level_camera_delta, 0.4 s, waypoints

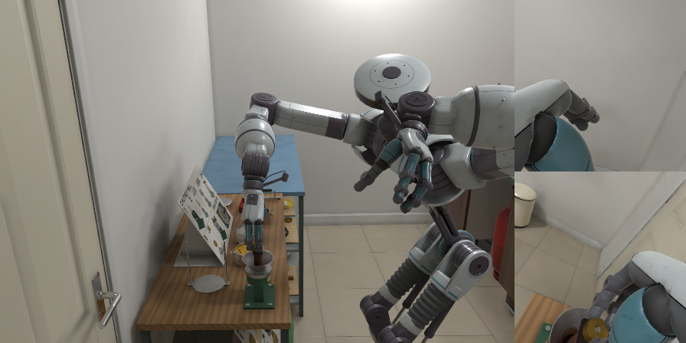R -25 681 1244, 0 100 1, -21 1 -98, 20, tips 19 38 153, 35 80 155, 8 76 153. L 237 342 825, -66 66 -35, -34 15 93, 119, tips 21 14 152, 30 -130 154, 6 -130 154. Base. Camera 1683, -1 33 94, 100 3 0

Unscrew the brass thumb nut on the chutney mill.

R501501498500440498485t504528490i497483494m500493497 L500500500 B500500500
